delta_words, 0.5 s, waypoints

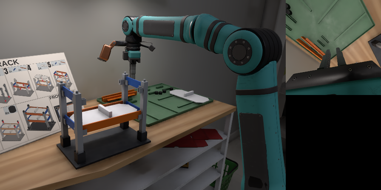R -37 292 1105, 0 100 0, 22 0 -97, 20. Camera 446, 1 33 95, 100 -4 0

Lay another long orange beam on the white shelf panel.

R left 22 down 94 away 131 ccw 28
